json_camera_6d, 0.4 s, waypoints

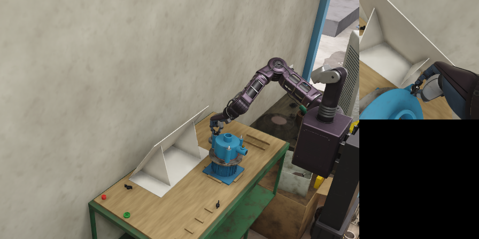R 167 58 1812, -5 84 54, -79 -36 49, 3, tips 8 28 104, 15 49 105, 6 38 53, -8 36 47, -19 35 43. Base. Camera 1238, 5 -84 -54
{"arm": {"position": [0.167, 0.058, 1.812], "rotation": [-0.611, 0.400, -0.683, -0.790, -0.363, 0.493], "gripper": 0.003, "thumb": [0.008, 0.028, 0.104], "index": [0.015, 0.049, 0.105], "middle": [0.006, 0.038, 0.053], "ring": [-0.008, 0.036, 0.047], "little": [-0.019, 0.035, 0.043]}, "base": [0.000, 0.000, 0.000]}

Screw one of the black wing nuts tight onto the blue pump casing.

{"arm": {"position": [0.168, 0.048, 1.805], "rotation": [-0.617, 0.401, -0.677, -0.785, -0.365, 0.500], "gripper": 0.014, "thumb": [0.010, 0.019, 0.104], "index": [0.015, 0.058, 0.106], "middle": [0.006, 0.038, 0.054], "ring": [-0.008, 0.035, 0.048], "little": [-0.019, 0.034, 0.044]}, "base": [0.000, 0.000, 0.000]}
